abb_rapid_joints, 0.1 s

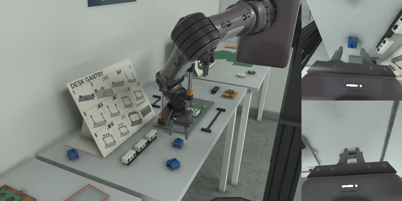R joints 93 78 -121 92 -62 -1 104, 399 -473 872, 0 0 -100, 0 -100 0, 24. L joints 78 78 -124 124 -38 -10 -145, 281 226 838, 1 -34 -94, 100 3 0, 56. Torso joints 798. Base. Camera -75 1174 1399, 42 -82 -39, -89 -46 2
T_ROB_R: MoveAbsJ [93.0,78.3,-121.2,92.4,-61.7,-0.6,103.6], vmax, fine, tool0;
T_ROB_R: g_MoveTo 23.9;
T_ROB_L: MoveAbsJ [78.4,78.2,-124.5,124.2,-37.8,-10.0,-144.9], vmax, fine, tool0;
T_ROB_L: g_MoveTo 55.9;
Set_torso [797.7];
Set_base [0.0,0.0,0.0];

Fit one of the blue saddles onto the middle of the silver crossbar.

T_ROB_L: MoveAbsJ [77.4,77.1,-124.7,123.1,-36.6,-10.1,-145.2], vmax, fine, tool0;
Set_base [0.0,-0.1,0.0];
